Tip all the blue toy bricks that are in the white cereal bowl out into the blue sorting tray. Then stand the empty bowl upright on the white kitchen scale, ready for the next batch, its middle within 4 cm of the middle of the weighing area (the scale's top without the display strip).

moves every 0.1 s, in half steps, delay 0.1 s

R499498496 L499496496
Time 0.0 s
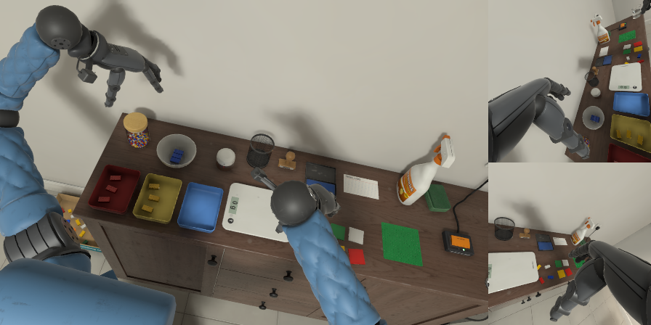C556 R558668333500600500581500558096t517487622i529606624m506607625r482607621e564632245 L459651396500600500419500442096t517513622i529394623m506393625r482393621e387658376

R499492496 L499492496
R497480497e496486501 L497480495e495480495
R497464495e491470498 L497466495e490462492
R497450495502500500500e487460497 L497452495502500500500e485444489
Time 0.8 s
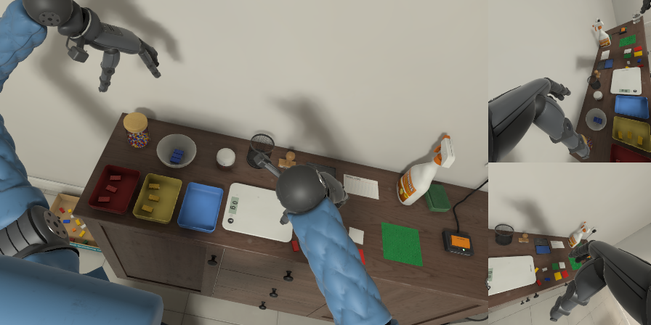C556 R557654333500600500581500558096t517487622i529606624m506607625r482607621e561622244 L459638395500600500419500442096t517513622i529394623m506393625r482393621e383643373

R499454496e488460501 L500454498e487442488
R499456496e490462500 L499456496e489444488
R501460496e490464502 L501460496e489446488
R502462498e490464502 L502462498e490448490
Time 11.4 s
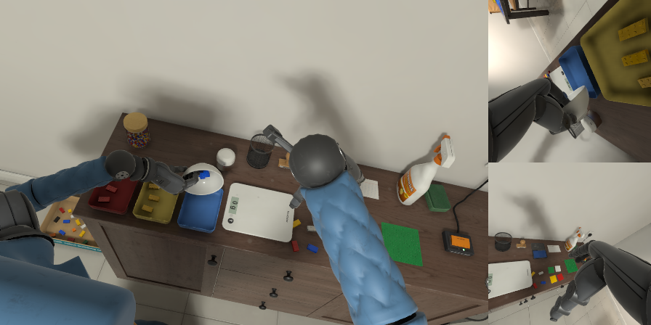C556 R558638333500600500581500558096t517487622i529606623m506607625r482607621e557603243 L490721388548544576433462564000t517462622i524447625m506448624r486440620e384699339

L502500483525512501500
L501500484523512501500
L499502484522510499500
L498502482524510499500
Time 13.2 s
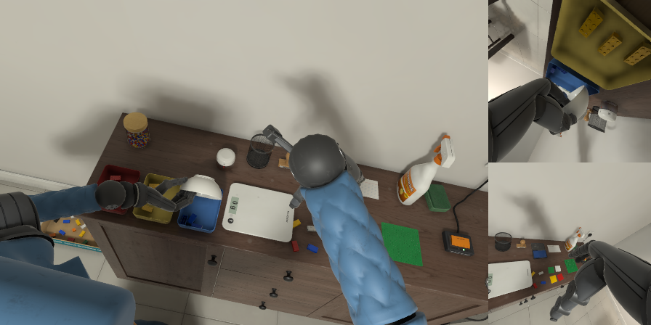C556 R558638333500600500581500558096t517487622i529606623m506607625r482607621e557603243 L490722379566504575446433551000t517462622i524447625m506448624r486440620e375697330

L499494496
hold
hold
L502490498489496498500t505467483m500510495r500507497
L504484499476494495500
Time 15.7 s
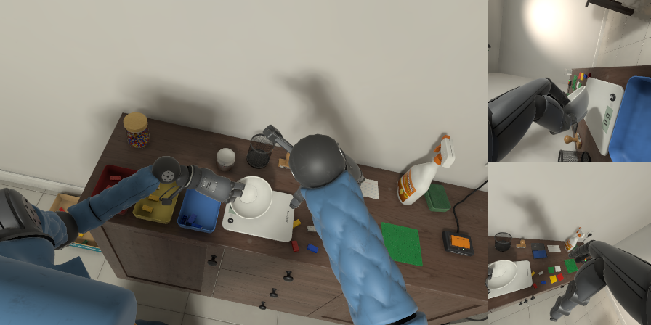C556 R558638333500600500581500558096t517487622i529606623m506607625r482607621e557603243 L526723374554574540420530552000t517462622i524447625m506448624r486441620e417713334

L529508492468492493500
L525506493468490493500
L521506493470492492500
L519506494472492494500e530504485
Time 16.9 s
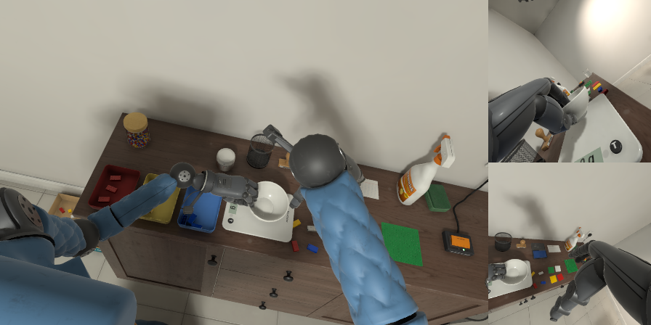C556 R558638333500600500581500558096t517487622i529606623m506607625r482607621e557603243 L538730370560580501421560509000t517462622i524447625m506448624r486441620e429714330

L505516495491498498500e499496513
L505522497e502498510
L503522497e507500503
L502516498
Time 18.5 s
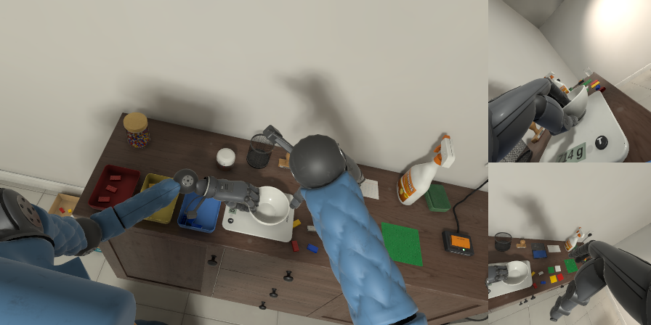C556 R558638333500600500581500558096t517487622i529606623m506607625r482607621e557603243 L541737370561579496421561503002t517465623i524445625m506446624r486440620e430714331

L495492497501500504500t500508500i501489499m500489500r499491500
L493482497t500514501i502482499m500483500r499486501
L489470498499500504500t500518500i502479498m500481500r499486501
L485460497499500506500t500519501i502482500m500483501r498483501
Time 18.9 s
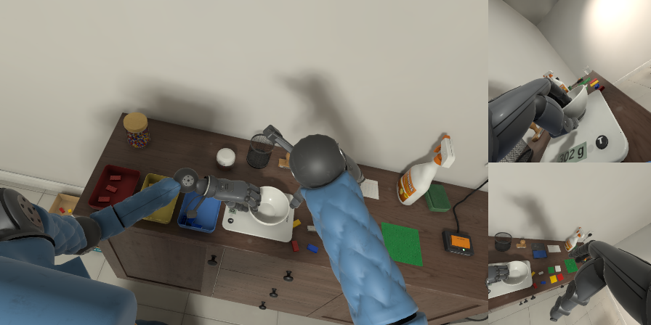C556 R558638333500600500581500558096t517487622i529606623m506607625r482607621e557603243 L540736370558581497419559503019t517471623i525435624m506436624r485432620e430714332

L481450498502500508500t500516500i501487500m500486500r499485500
L477442499502500508500t500508500i501493501m500491500
L471432498500500508500t500503500m500495500r500496500
L467424499500500508500r500501500
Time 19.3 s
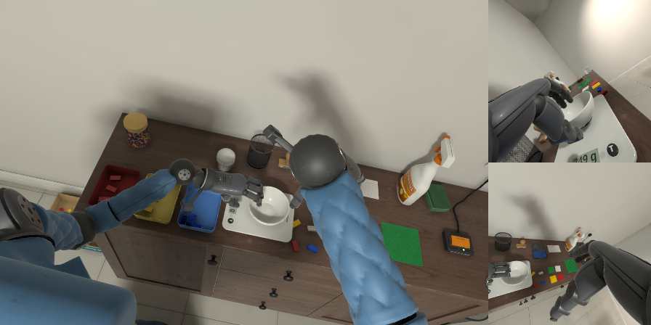C556 R558638333500600500581500558096t517487622i529606623m506607625r482607621e557603243 L536727370554584497416554503057t517491624i527416624m506417624r484413621e426713335

L467426499502500508500r500503500
L469432498502500508500e495488524
L473440500500500508500e501488522
L477450499499500506500
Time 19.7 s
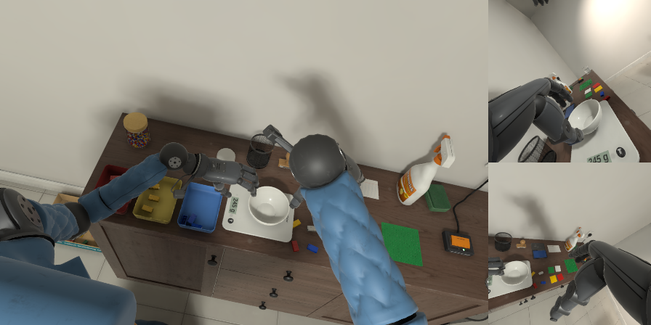C556 R558638333500600500581500558096t517487622i529606623m506607625r482607621e557603243 L529712370549587498413549503059t517491624i527415625m506415625r484415621e423710340

L485470499
hold
hold
hold
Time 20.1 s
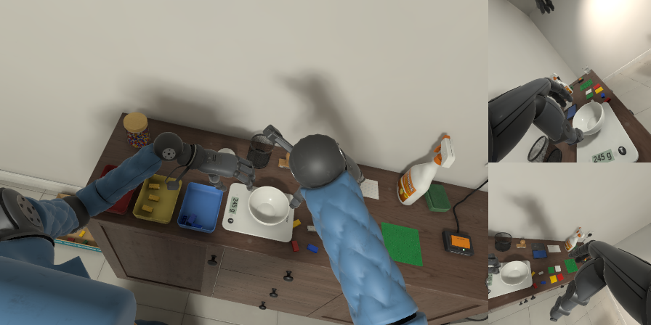C556 R558638333500600500581500558096t517487622i529606623m506607625r482607621e557603243 L525705370546589498411546503059t517491624i527415625m506415625r484415621e422709343

hold
hold
hold
hold
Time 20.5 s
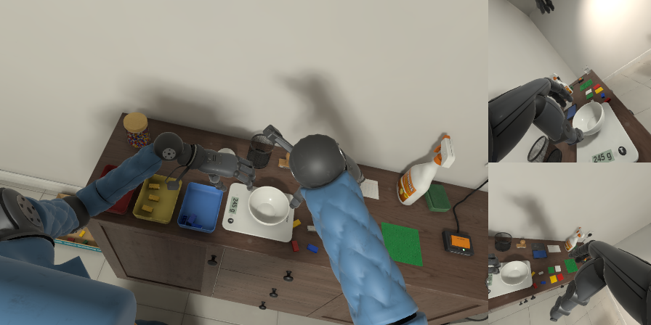C556 R558638333500600500581500558096t517487622i529606623m506607625r482607621e557603243 L525705370546589497411546503059t517491624i527415625m506415625r484415621e422709343

hold
hold
hold
hold
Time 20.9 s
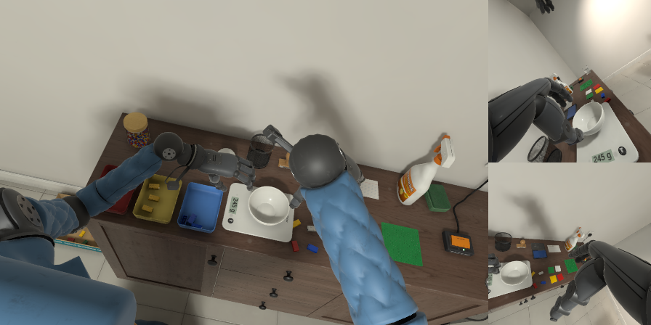C556 R558638333500600500581500558096t517487622i529606623m506607625r482607621e557603243 L525705370546589497411546503059t517491624i527415625m506415625r484415621e422709343

done
